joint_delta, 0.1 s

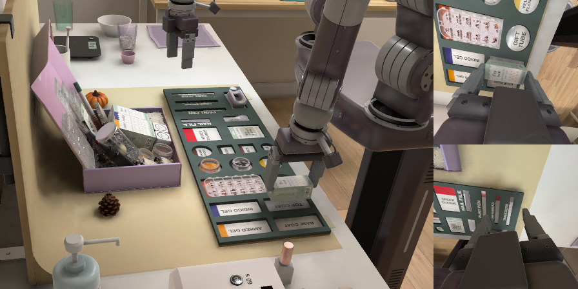R joints 13 15 28 100 0 37 -31, 416 -270 129, -1 0 -100, 30 -95 0, 71. L joints 16 8 35 130 42 12 -147, 280 218 68, 1 -14 -99, -100 0 -1, 84. Torso joints 630. Base. Camera 694 1006 674, -26 -81 -52, -96 25 9

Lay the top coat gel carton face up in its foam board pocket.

R500500500501499499501500 L501514489504489496510498 B500500500
